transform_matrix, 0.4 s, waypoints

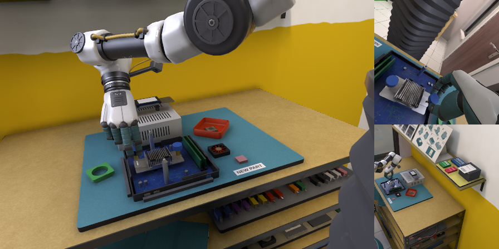R 502 -296 83, 0 0 -100, -50 87 0, 17, tips 15 30 125, 25 62 126, 6 62 125, -10 43 56, -22 42 51. Base. Camera 233 118 356, 28 -86 -42, -96 -27 -7
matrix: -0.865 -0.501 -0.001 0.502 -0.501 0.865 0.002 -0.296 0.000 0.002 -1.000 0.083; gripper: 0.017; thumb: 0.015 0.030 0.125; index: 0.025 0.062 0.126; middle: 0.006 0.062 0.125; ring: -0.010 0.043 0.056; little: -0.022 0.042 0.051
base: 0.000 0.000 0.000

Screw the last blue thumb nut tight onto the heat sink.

matrix: -0.865 -0.501 -0.001 0.502 -0.501 0.865 0.002 -0.298 0.001 0.002 -1.000 0.081; gripper: 0.002; thumb: 0.017 0.046 0.120; index: 0.023 0.052 0.122; middle: 0.007 0.057 0.124; ring: -0.010 0.044 0.055; little: -0.021 0.041 0.051
